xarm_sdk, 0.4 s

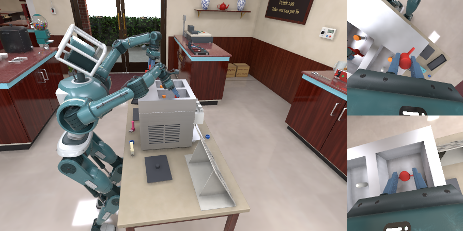R 566 105 394, 58 1 -82, 2 -100 0, 39. L 404 290 507, -18 -8 -98, -43 90 0, 27. Base. Camera 374 -1060 944, 13 85 -52, 99 -13 3
right.set_servo_cartesian([565.6, 104.9, 394.1, -180.0, -35.1, 1.3])
right.set_gripper_position(303)
left.set_servo_cartesian([403.6, 289.7, 507.2, 179.7, -11.6, -154.4])
left.set_gripper_position(210)
base.move(0.0, 0.0, 0.0)

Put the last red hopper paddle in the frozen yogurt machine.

right.set_servo_cartesian([534.3, 25.6, 442.7, -179.5, -33.1, 0.1])
left.set_servo_cartesian([449.1, 284.2, 485.1, 179.5, -8.5, -128.1])
left.set_gripper_position(4)
